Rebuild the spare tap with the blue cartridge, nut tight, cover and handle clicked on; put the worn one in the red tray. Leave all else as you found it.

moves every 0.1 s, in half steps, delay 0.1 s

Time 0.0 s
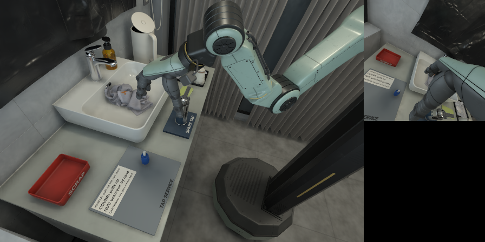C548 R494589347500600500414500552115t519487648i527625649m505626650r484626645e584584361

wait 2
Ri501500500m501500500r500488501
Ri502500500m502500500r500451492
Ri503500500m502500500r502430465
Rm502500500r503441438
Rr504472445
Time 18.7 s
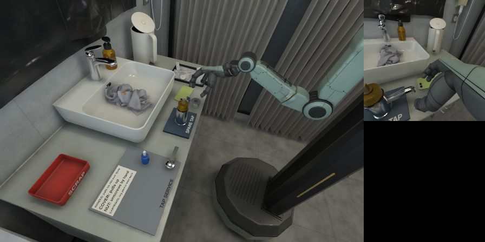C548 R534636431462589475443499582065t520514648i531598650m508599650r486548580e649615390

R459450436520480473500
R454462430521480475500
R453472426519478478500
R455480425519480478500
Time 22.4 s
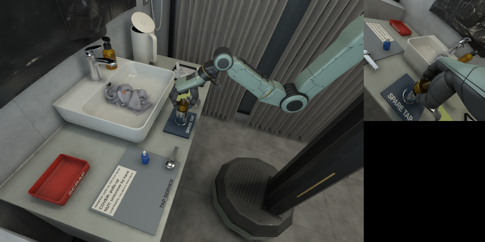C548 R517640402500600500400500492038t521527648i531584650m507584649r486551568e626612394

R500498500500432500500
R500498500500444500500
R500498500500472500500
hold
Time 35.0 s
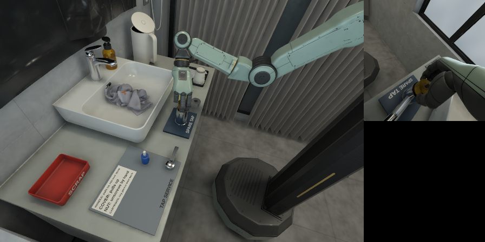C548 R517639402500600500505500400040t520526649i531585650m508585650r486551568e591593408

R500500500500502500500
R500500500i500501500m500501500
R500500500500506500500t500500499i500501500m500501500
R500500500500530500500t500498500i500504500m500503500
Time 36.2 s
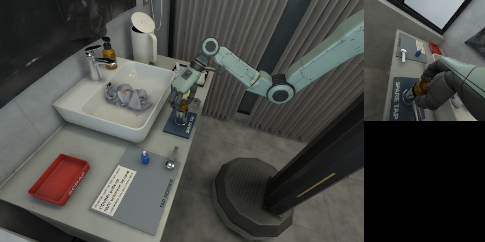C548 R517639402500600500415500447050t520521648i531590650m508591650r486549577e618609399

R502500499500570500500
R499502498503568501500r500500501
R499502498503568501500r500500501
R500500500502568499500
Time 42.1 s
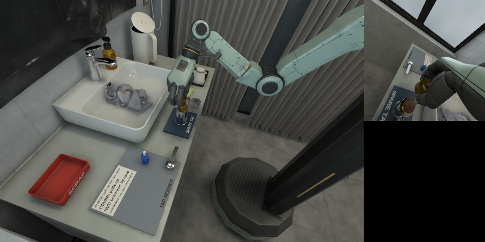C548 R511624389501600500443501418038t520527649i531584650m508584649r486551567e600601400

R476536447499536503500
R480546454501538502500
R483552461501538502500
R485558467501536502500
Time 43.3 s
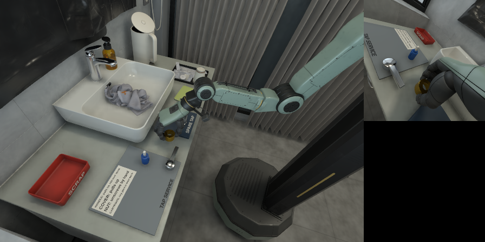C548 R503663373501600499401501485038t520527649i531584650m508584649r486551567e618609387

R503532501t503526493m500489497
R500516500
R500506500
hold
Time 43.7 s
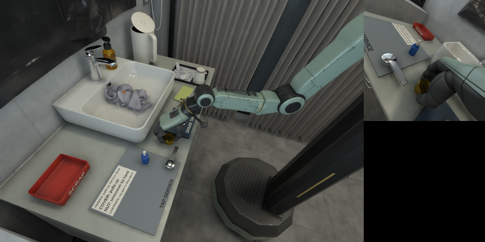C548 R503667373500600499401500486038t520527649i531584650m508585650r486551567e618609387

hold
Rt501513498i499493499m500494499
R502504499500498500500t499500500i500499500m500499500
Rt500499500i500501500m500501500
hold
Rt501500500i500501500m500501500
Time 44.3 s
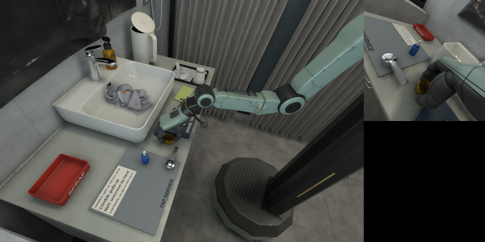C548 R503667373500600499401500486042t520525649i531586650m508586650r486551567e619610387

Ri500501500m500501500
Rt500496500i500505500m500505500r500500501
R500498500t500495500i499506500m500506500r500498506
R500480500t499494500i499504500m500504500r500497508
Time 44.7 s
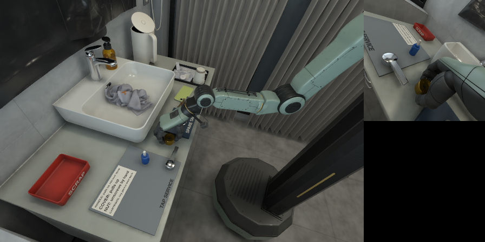C548 R503667373500600499401500486049t520522649i531590650m508590650r486551569e618610387

R501454502t499498500m500501500r500497508
R501432504500494500500r500499506
R502418506500486500500t500501500r500500504
R505408513502482499500t500501500r500501503
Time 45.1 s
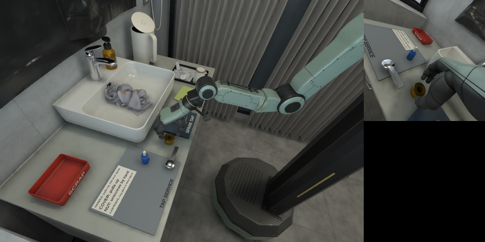C548 R504653374499600499402499481052t519520649i531591650m508592650r486548578e618609388

R508408522501480497500
R515414533499480498500r500500501
R520420546499480498500
R526432558499480498500
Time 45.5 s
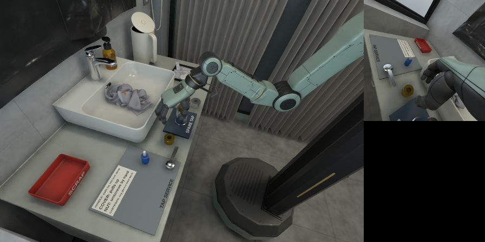C548 R507634381500600500406500466052t519521649i531591650m508591650r486548580e614608391

R533446569500480500500
R535464575500480500500
R532478573501482497500
R526488558501486497500
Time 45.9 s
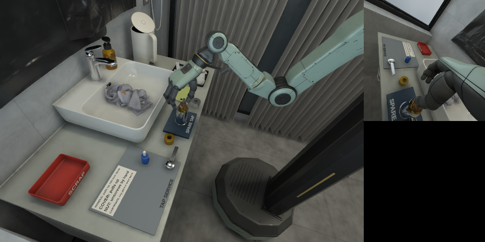C548 R515625396499600500412499453052t519521649i531591650m508591650r486548580e613607398

R517494540499490498500
R508498522
R503500507
hold
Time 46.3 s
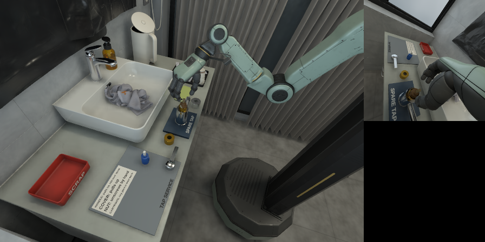C548 R517624402500600499414500449052t519521649i531591650m508591650r486548580e613607401

hold
R500516500t500502500i500498500m500498500
R501534502t500505500i500495500m500495500
R500546500t500505500i500495500m500495500
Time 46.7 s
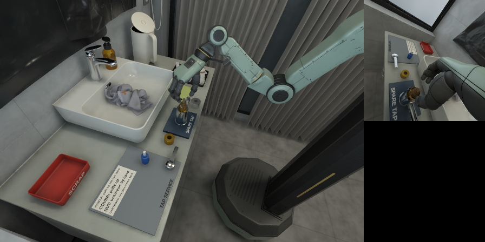C548 R517628402500600500414500449048t520522649i531589650m508589650r486548580e615608400

R500548500t500505500i500495500m500495500
R500538500t500504500i500495500m500495500
R500526500t500504500i500495500m500495500
R500514500t500504500i500495500m500495500
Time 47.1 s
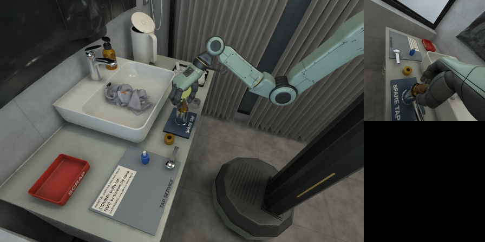C548 R517636402500600500414500449036t520528649i531583650m508583650r486548580e618609399

Rt500504500i500495500m500495500
Rt500504500i500495500m500495500
Rt500505500i500495500m500495500
Rt500505500i500495500m500498500
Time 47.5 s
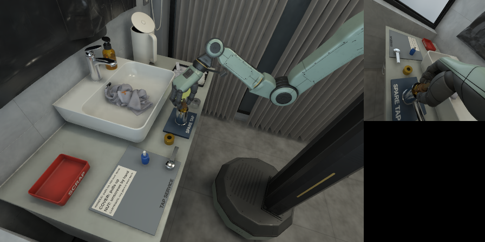C548 R517637402500600500414500449025t520533649i531577650m508578650r486548580e618609399

Rt500505500i500499500m500500499
Rt500509498i499495499m500494498r500500499
Rt502528490i498486495m499485494r500500497
Rt505543480i497477491m498477490r500500496
Rt506547477i496475490m498475488
Rt506547477i496474490m499475488r500500497
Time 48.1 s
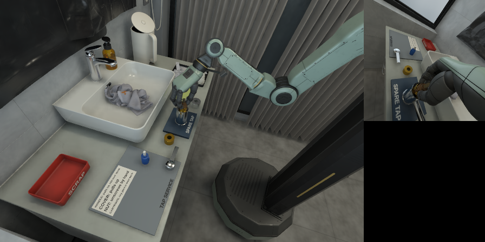C548 R517637402500600500414500449019t520537648i531575650m507575650r486548576e618609399

Ri496474489r500500497
Rr500500497
R500500500r500501497
R500496500r500501497
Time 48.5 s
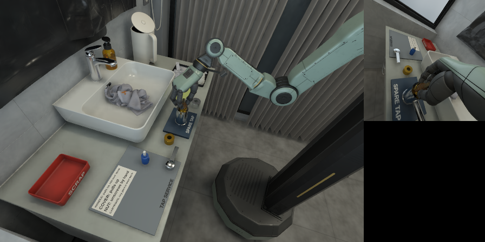C548 R517637402500600500414500449017t520538648i534573650m506575650r486548573e618609399

R500486500
R500474500r500501497
R500462500
R500456500
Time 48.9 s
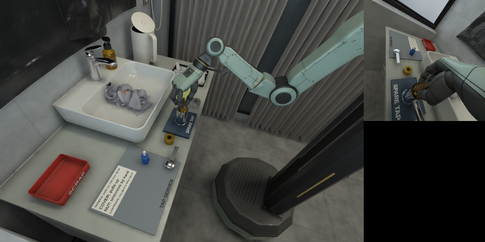C548 R517634402500600500414500449017t520538648i534573650m506575650r486550569e617608400

R500458500i493475489m501475487r500502499
R500466500
R502484499
Rt506547476m493476488
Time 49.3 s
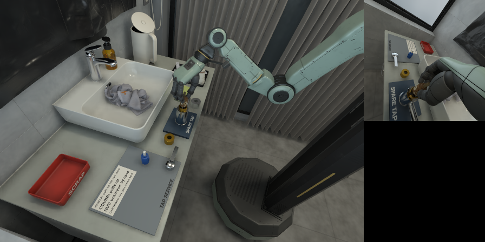C548 R517626402500600500414500449019t520536648i534573650m514576650r486552568e614607400

R500502500
Rt507547476m495475487
hold
R500496500t509544479i495476490m499476489
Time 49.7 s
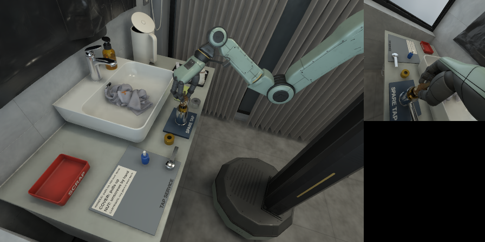C548 R517627402500600500414500449018t518537648i532574650m508576650r486552568e614607400

R500482500t508538484i495479492m499480491r500500499
R500470500t507534486i495481493m498482492
R500468500t506532488i495482493
R500472500t505529489i496482493m499484493
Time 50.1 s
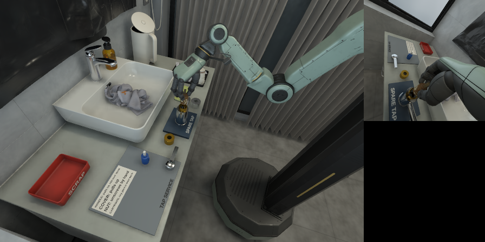C548 R517622402500600500414500449019t520537648i532575650m508575650r486552567e612606401

R500482500t504528490i496483494m500485494
Rt504527490m500487494
Ri497484494
Rt503526491m500488495
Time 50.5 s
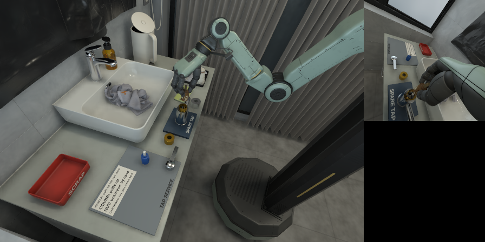C548 R517619402500600500414500449020t521536648i530575650m507574650r486552567e611606401

hold
B504500506
Rt502525492i497485495 B511500515
B518500526
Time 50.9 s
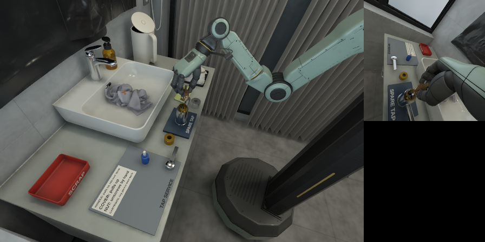C548 R516619401500600500415500448020t521536649i531575650m507574650r486552567e609606401

R496502500 B525501536
B531501546
R497502499502500499500 B536502551
R499500498 B540502556
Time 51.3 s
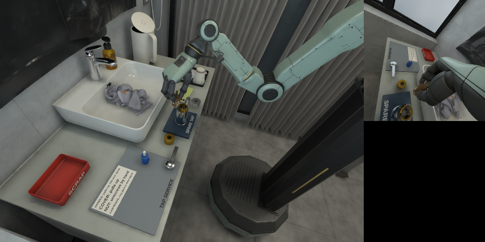C548 R504619388500600500421500438020t521535649i530575650m507574649r486552567e595606399

R499500498t501526492i498485495m501489496 B542502559
B543502560
B542502560
B540502558
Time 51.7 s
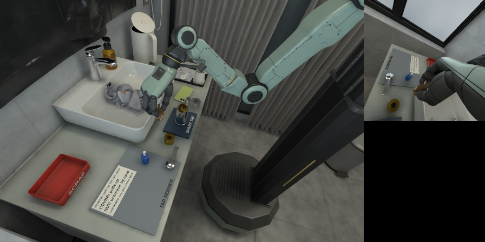C548 R488619365500600500434500425020t521535649i531575650m508575650r486552567e575606393

B537502554
B533502547
B527501538
B520501528
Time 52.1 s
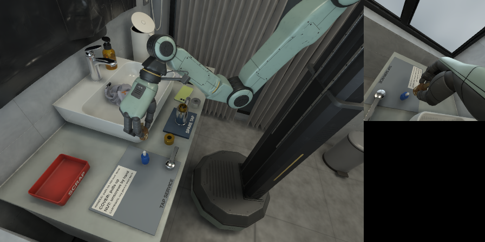C548 R478619343500600501447501415020t520535649i531575650m508575650r486552567e561606385

B513501519
R503496503 B506501508
hold
R501498504498500501500
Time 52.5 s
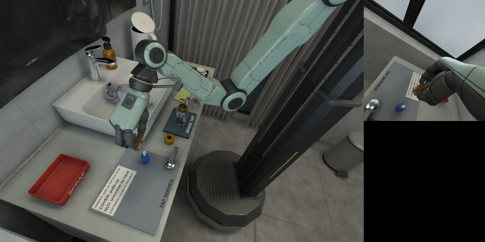C548 R476619336500600501451501413020t520535649i531575650m508575650r486552567e557606383

R501500502t501525491m500489495
hold
hold
hold
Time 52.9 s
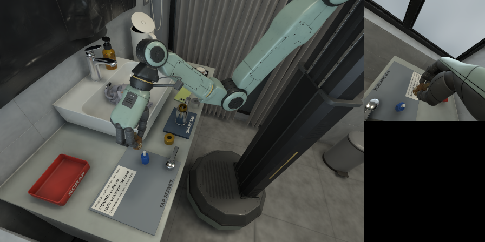C548 R476619337500600500451500413020t520535649i531575650m508575650r486552567e558606383

hold
R477498496500506500500 B500500500
R449500489500514500500
R425502483500522500500
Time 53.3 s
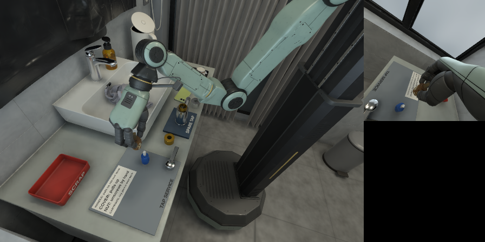C548 R472619336500600500448500414020t520535649i531574650m508575650r486552567e554604382

R407500480498526501500
R400498478499528503500
R397498477499530503500
R395498478499532503500
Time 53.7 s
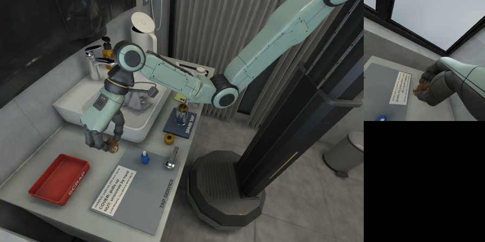C548 R452620332501600499432500426020t520535649i531574650m508575650r486552567e542596378

R395500478499530503500
R400502478500528504500
R404506479500528504500
R418512482500526504500
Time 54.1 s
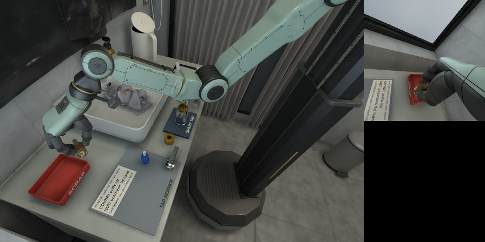C548 R429620327500600499418500443020t520535649i531574650m508575650r486552567e529584372

R432518485500522504500
R439522487500520504500
R448530488499518503500
R458538490501518502500
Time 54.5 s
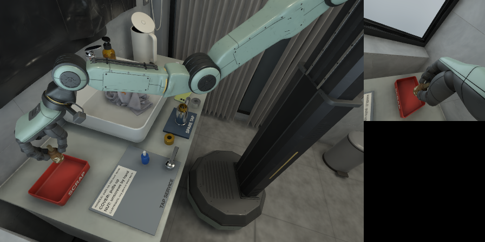C548 R414625324499600499409499458020t520535649i531574650m508575650r486552567e520572368

R467544493501516504500
R481544494500514504500
R492538497499512503500
R497520499
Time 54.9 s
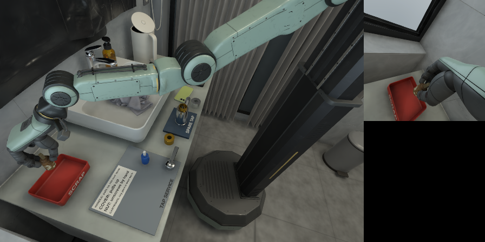C548 R408634322499600499405499468020t520535649i531574650m508575650r486552567e516564364

hold
hold
R501500502
hold
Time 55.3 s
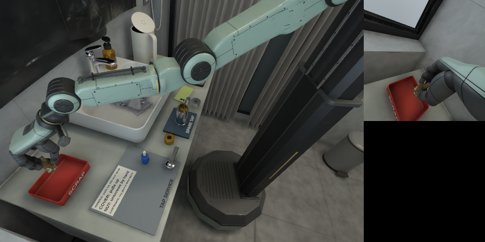C548 R407636322498600499405498470020t520535649i531574650m508575650r486552567e516565364

R500502500
R500510500e499506498
R500524500e499524498
R500540500e499536498
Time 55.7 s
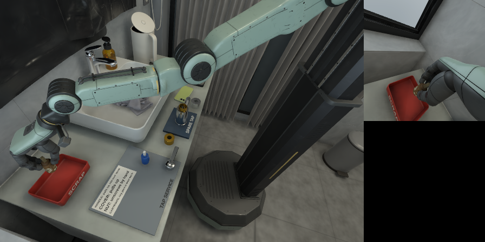C548 R407638322498600499405498470020t520535649i531574650m508575650r486552567e516567364

R498550501e497536499
R498548501e497536499
R500540500e500540500
R500536500e502540499
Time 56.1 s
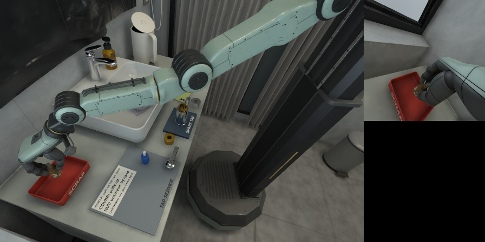C548 R407648322498600499405498470020t520535649i531574650m508575650r486552567e515575364

R500538500e500540500
R500540500e500542500
R500534500e502546499
R500520500e504540500
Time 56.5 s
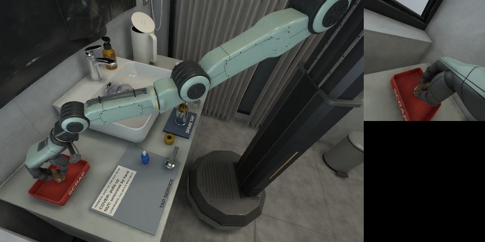C548 R407657322498600499405498470020t520535649i531574650m508575650r486552567e515585364

hold
hold
hold
hold
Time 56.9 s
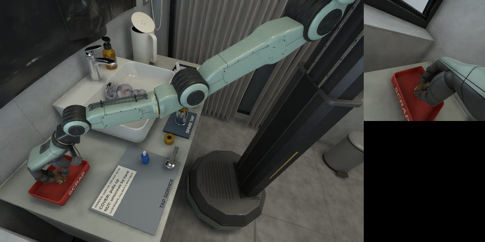C548 R407658322498600499405498470020t520535648i531574650m508575650r486552567e516587364

hold
Rt500514496i498492497m500494497
Rt500501500i500499500m500499500
Rt500499500i500501500m500501500
hold
Rt500500499i500501500m500501500
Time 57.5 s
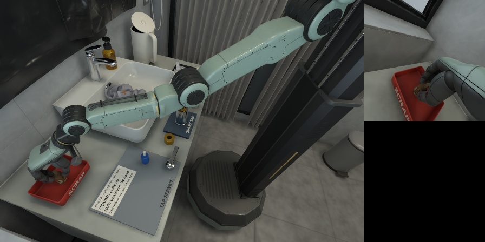C548 R407658322498600499405498470024t520533649i531576650m508576650r486552567e516587364

Rt500499500m500501500
Rt500496500i500504500m500504500
R500496500t500492500i499509499m500509499r500498505
R500476500t500490500i499512499m500512499r500496508
R500454500t500491500i500511500m500511500r500498509
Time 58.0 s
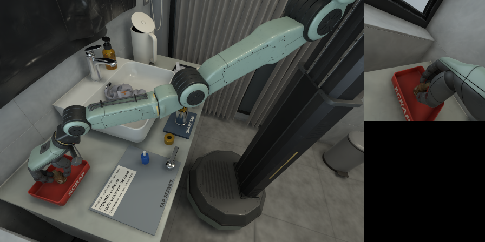C548 R407658322498600499405498470036t520528649i531583650m508583650r486551570e516588365

R500450500t500495500r500499507
R500458500r500500505
R500476500
hold
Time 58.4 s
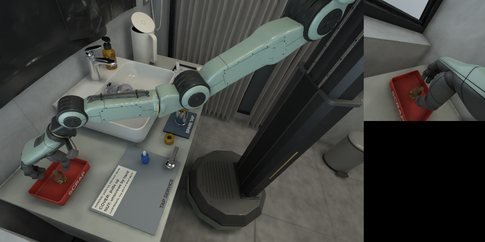C548 R407648322498600499405498470051t519521648i531591650m508592650r486549579e517589365

R500500500
hold
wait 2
R500496500
R500484500e500484500
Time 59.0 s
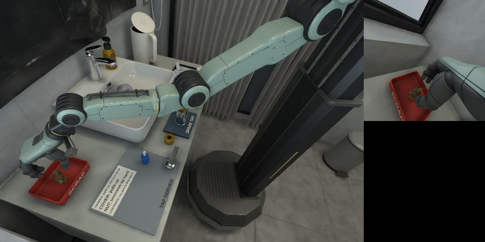C548 R407648322498600499405498470051t519521648i531591650m508592650r486549579e517589365

R500468500e500466500
R500454500e500458500
R503448501e500460500
R501452502e500460500
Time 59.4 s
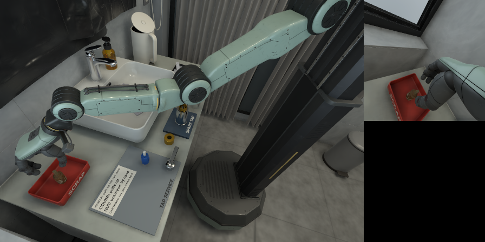C548 R407639322498600499405498470051t519521648i531591650m508592650r486549579e517581365

R500458500e498458501
R500460500e498458501
R500460500e500458500
R500464500e500458500
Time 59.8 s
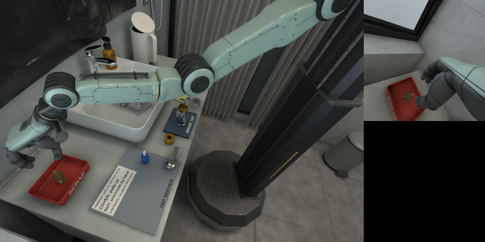C548 R407630322498600499405498470051t519521648i531591650m508592650r486549579e517572365

R500474500e500458500
R500488500
R500498500
hold
